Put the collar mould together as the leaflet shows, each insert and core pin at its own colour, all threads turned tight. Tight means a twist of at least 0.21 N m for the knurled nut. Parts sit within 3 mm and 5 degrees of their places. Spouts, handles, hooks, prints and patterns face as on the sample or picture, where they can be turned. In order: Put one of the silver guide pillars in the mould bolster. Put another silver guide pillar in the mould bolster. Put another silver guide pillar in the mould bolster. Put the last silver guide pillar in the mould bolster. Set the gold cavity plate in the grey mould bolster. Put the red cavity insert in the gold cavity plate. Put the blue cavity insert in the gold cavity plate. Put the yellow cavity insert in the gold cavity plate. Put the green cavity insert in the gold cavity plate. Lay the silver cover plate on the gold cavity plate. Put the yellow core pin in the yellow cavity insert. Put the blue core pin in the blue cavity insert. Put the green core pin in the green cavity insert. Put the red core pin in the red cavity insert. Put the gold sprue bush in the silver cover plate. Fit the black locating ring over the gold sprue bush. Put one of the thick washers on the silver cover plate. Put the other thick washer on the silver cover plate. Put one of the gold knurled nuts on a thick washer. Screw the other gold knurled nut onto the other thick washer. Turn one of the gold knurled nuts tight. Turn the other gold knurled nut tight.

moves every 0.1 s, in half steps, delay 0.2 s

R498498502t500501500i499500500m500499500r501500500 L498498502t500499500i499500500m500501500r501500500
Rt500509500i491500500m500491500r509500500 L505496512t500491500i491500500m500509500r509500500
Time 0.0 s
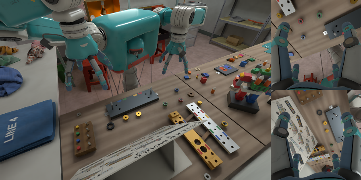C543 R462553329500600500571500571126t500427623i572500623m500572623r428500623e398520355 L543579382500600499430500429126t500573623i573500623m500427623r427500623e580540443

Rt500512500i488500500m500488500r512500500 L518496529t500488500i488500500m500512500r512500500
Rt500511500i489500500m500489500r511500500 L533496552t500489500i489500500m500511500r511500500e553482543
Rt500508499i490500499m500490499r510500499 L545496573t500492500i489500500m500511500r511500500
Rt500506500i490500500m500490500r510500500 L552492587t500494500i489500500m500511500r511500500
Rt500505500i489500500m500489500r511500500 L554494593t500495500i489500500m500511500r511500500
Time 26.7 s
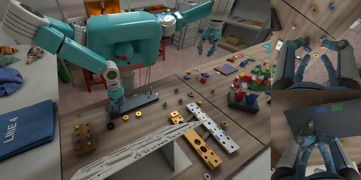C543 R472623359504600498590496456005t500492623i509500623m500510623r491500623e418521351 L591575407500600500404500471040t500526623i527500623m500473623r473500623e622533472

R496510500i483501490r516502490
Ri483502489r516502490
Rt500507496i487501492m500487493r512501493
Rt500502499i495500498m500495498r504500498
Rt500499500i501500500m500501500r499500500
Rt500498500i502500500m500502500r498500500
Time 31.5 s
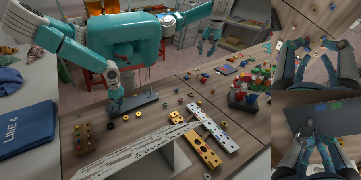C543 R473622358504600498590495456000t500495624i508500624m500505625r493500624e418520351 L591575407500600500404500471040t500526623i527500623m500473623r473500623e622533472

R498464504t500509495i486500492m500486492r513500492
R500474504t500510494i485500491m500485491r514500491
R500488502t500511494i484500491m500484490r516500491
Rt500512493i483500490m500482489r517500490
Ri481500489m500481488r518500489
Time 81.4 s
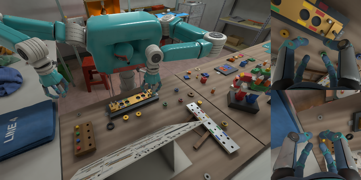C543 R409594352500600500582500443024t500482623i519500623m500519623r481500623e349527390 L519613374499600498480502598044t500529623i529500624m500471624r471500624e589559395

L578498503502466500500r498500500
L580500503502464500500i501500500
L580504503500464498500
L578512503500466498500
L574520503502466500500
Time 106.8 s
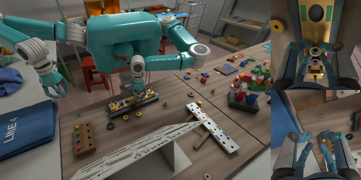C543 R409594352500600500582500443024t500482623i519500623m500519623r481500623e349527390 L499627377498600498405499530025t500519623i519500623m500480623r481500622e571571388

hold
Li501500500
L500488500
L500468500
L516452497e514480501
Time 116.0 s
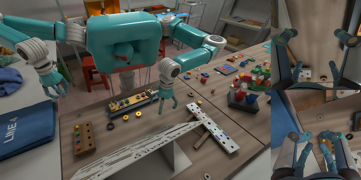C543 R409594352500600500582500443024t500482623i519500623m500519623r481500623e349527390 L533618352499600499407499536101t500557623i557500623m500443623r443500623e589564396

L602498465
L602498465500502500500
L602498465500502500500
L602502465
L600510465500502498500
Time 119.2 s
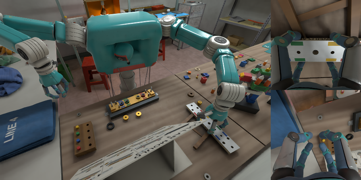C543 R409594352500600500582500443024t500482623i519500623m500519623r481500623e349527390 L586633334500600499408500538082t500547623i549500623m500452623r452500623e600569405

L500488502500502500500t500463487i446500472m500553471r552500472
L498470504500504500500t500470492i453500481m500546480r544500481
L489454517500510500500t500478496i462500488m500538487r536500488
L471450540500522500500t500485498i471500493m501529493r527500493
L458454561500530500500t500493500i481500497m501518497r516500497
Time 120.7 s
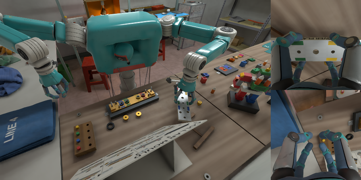C543 R409594352500600500582500443024t500482623i519500623m500519623r481500623e349527390 L556616363500600499447501585076t500546623i545500623m500456623r457500623e609560413

L413482516500534500500t500491499i480502496m503519496r517502497
L413484514500534500500t500488499i477502495m503522495r520502496
L413484512500534500500t500485498i472502493m503527493r525502494
L413484512500534500500i471502493m503527493r525502494
L413484512500534500500i473502494m503526494r525502494
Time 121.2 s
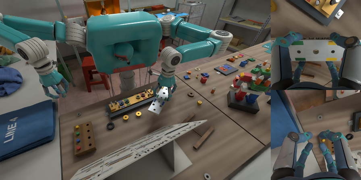C543 R409594352500600500582500443024t500482623i519500623m500519623r481500623e349527390 L534613368500600500475500597078t500547623i545500623m500456623r456500623e596560400

L413484512500534500500t500487498i474502494m503525494r523503495
L413486514500534500500t500488499i476503495m503523495r521503496
L413490514500534502500t500489499i477503495m504522495r520503496
L413492512500534502500t500490499i478503496m504521496r519503496
L429500511500528500500t500489499i478503496m504521496r519503496
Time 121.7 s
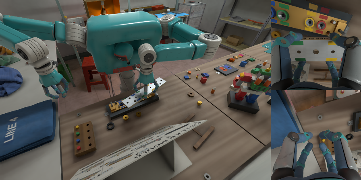C543 R409594352500600500582500443024t500482623i519500623m500519623r481500623e349527390 L507610371500600500511500599077t500546623i545500623m500456623r457500623e577559389

L454512507498516500500t500488499i477503495m504522495r520503496
L478514503i476503495m504523495r521503496
Li476503495m504523495r521503496
L498496502500500500500i476503495m504523495r521503496
Li476503495m504522495r520503496
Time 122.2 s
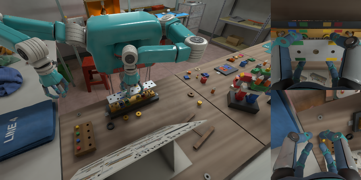C543 R409594352500600500582500443024t500482623i519500623m500519623r481500623e349527390 L491613373500600500531500595077t500547623i545500623m500456623r457500623e562560385

Li476503495m504522495r520503496
L500498502i476503495m504522495r520503496
L500504502500502502500i476503495m504522495r520503496
L500508502i476503495m504522495r520504496
L500508502500502502500i476504495m505522495r520504496
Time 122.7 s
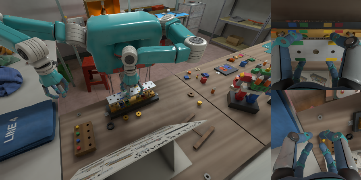C543 R409594352500600500582500443024t500482623i519500623m500519623r481500623e349527390 L491614373500600500531500595077t500547623i545500623m500456623r456500623e562561385

L500508502i476504495m505522495r520504496
L500506502t501487498i476504495m505522495r519504496
L500502502i476504495m505522495r519504496
Li476504495m505522495r519504496
Lt501489499i477504495m505521495r519504496
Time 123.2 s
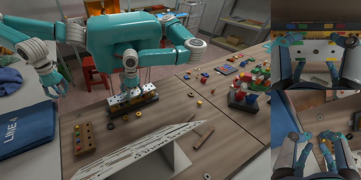C543 R409594352500600500582500443024t500482623i519500623m500519623r481500623e349527390 L491617373499600500532500595077t500546623i545500623m500456623r456500623e563563385

Lt501490499i477504496m505520496r518504497
Li478504496m505520496r517504497
L498498500t501488499i478504496m505520496r518504497
L498506500t501487499i477504496m505521496r519504497
L500512502i476504495m505521495r519504496
L500512502i476504495m505521495r519504496
L498512502i476504495m505521495r519504496
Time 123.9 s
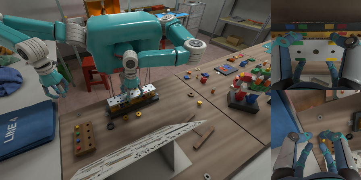C543 R409594352500600500582500443024t500482623i519500623m500519623r481500623e349527390 L491619373499600500532500595077t500546623i545500623m500456623r456500623e563564385

L498514502i477504495m505521496r518504496
L500514502i477504495m505521496r518504496
L500516502i477504495m506521496r518504497
L500518502t501488498i477504495m506520496r518504497
Lt500490499i478500497m500522496r521500497
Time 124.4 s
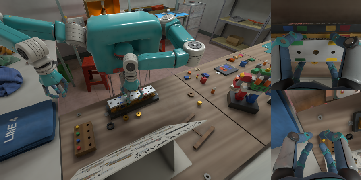C543 R409594352500600500582500443024t500482623i519500623m500519623r481500623e349527390 L491622373499600500532501595077t500546623i545500623m500456623r456500623e563566385

hold
Lt500491499i480500497m500521497r520500497
Lr519500497
L502518502t500495500i490500499m500510499r510500499
Lt500499500i499500500m500500501r500500501
Lt500501500i501500500m500499500r498500500
Lt500502500i502500500m500498500r497500500
Lt500504500i503500500m500497500r496500500
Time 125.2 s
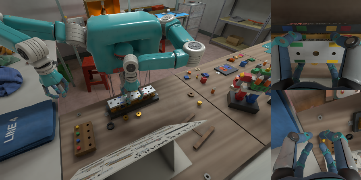C543 R409594352500600500582500443024t500482623i519500623m500519623r481500623e349527390 L491624373498600500532501595079t500548623i547500622m500455622r456500623e563567385

Lt500507500i507500500m500493500r491500500
Lm500492500r491500500
Lt500502500i504500501m500494500r494500500
Lm500498500r499500500
hold
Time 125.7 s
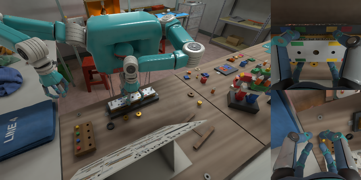C543 R409594352500600500582500443024t500482623i519500623m500519623r481500623e349527390 L491625373499600500532500595093t500554623i553500623m500448623r448500623e563567385

Lm500501500
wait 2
Rt500498500i502500500m500502500r498500500
hold
R504504496 L500488500
R511514483 L500468502
R520530469500498500500 L518454507500498500500
R529544454 L553452517500494498500
R536554444500496500500e559482428 L582458527500490498500
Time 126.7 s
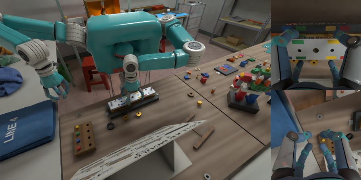C543 R409595351500600500582500443028t500480623i521500623m500521623r480500623e350526388 L491623373499600500532500595094t500554623i554500623m500446623r446500623e563566385

R540558439e567488426 L592464532500490500500
R538560441500498500500 L596470534500490500500
R533560448500496498500 L598474534500490500500
R525552460 L598474534502490500500
R515540479 L598474534502492498500
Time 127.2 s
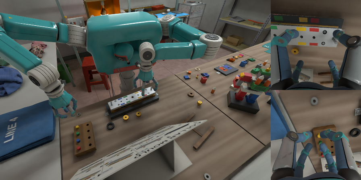C543 R419611335499600501584501445028t500480623i521500623m500521623r479500623e366523369 L512612380499600499525501597094t500554623i554500623m500446623r446500623e584560392

R506524494498500500500 L598476532500492498500
R500508500 L598476532500490500500
L598474532502490500500
L598474532502490498500
L598476532500490498500
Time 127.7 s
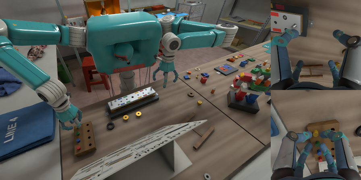C543 R423621329500600501585500447028t500480623i521500623m500521623r479500623e373527361 L540605389499600499516501599094t500554623i554500623m500446623r446500623e609554412

L598476532500490500500
L598474534500490500500
L598474534500490498500
L594476534500490498500
L590476532502492500500
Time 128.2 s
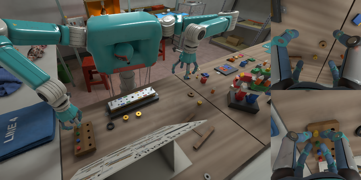C543 R423621329500600500584500446028t500480623i521500623m500521623r479500623e373527361 L567599398500600500507500600094t500554623i554500623m500446623r446500623e623546444

L576480529502494500500
L553486521500494500500
L531490512
L512494505
hold
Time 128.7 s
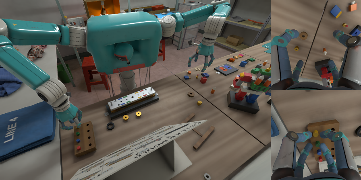C543 R423621329500600500584500446028t500480623i521500623m500521623r479500623e373527361 L588594406500600500500500600094t500554623i554500623m500446623r446500623e623536470

hold
R500508502
R500520502498500500500
R500524502
R500522502
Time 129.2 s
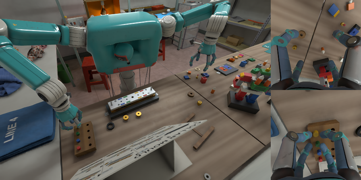C543 R423622329500600500584500446028t500480623i521500623m500521623r479500623e373528361 L591594407500600500499500600094t500554623i554500623m500446623r446500623e622536472

R500518502
R500512500e496514496
R498506500e494514498
hold
hold
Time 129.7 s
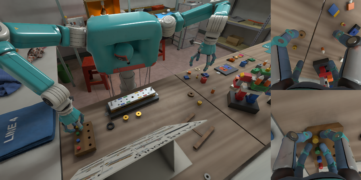C543 R423628329500600500584500446028t500480623i521500623m500521623r479500623e374531359 L591593406500600500499500600094t500554623i554500623m500446623r446500623e622536471

hold
R500496502t500505500i495500500m500495500r505500500
hold
Rt500505500i495500500m500495500
Rt500505500i495500500m500495500r505500500
Rt500505500i495500500m500495500r505500500
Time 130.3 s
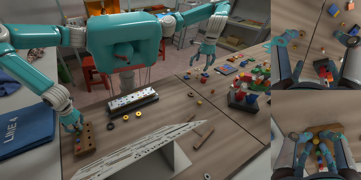C543 R423628329500600499584500446022t500483623i518500623m500518623r482500623e373532359 L591594406500600500499500600094t500554623i554500623m500446623r446500623e622536471

Rt500505500i494500500m500495500r505500500
Rt500504500i494500500m500495500r505500500
Rt500504498i494500497m500494497r505500497
Rt500510494i485500491m500485491r514500491
Rt500515489i478500484m500477484r522500485
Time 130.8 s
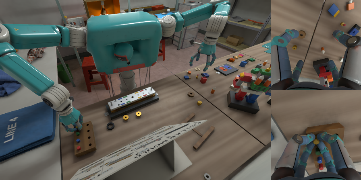C543 R423628329500600499584500446011t500488624i512500624m500513624r487500624e373532359 L591594406500600500499500600094t500554623i554500623m500446623r446500623e622536471

R500488500t500516489i478500484m500477484r522500485
R500472500t500515491r521500486
R504458502t500514491i479500486
R508452503
R529456510
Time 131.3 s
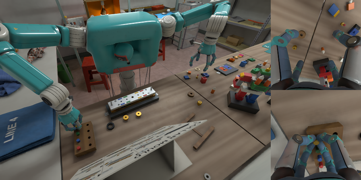C543 R423627329500600500584500446008t500490622i510500622m500512623r489500622e373531360 L591594406500600500499500600094t500554623i554500623m500446623r446500623e622536471

R561466520
R584476527500500502500e558478472
R594482528
R596484532
R595486536
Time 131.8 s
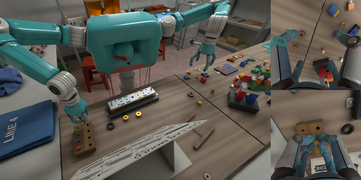C543 R435616333499600499584500446008t500490622i510500622m500512623r489500622e379526358 L591594406500600500499500600094t500554623i554500623m500446623r446500623e622536471

R593488540e581486479
R591488544
R587488550
R584488557502500498500
R580488563e580490499
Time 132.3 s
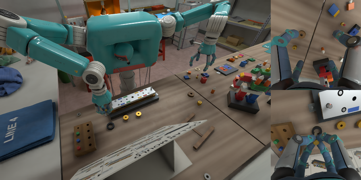C543 R462613343499600499584500446008t500490622i510500622m500512623r489500622e401522351 L591594406500600500499500600094t500554623i554500623m500446623r446500623e622536471

R576488567e582488505
R573488571500500500500e583488511
R567490576
R565492574
R561498570
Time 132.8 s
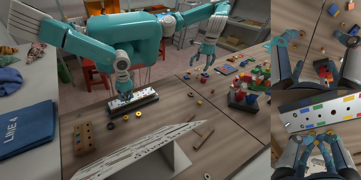C543 R484610360500600500584500446008t500490622i510500622m500512623r489500622e424520352 L591594406500600500499500600094t500554623i554500623m500446623r446500623e622536471

R548506555
R528516532
R511518515
hold
hold
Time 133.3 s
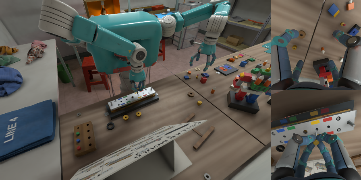C543 R499612376500600500584500446008t500490622i510500622m500512623r489500622e441520356 L591594407500600500499500600094t500554623i554500623m500446623r446500623e622536471

hold
R498504502498500496500e502494504
R496510502496500494500m499477484
R496512504
R498512502
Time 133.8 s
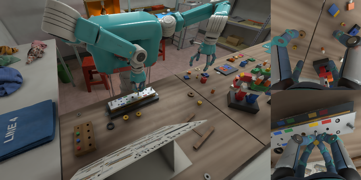C543 R499614376501600499584499446008t500490622i510500622m500512623r489500622e442520356 L591594406500600500499500600094t500554623i554500623m500446623r446500623e622536471

R500514500
R500516500
R500518502
R500516502
R500514500
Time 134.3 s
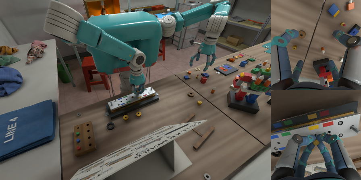C543 R499618377502600498584497446008t500490622i510500622m500512623r489500622e444522356 L591594406500600500499500600094t500554623i554500623m500446623r446500623e622536471

R500510500
R500504502
hold
hold
Rt500507496i489500494m499487493r511500494
